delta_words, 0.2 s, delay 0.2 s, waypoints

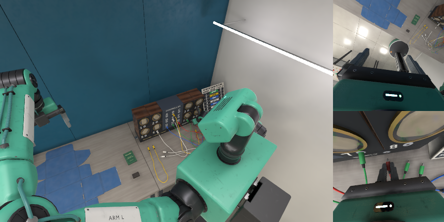R 269 1247 1108, -22 88 42, 88 0 47, 11. L -398 503 397, 0 100 0, 71 0 70, 110. Base. Camera 1283, 1 70 71, 100 -1 0

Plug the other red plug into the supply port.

R left 10 away 19 tipaway 0 close 11 L near 1 tipaway 0 B500500500
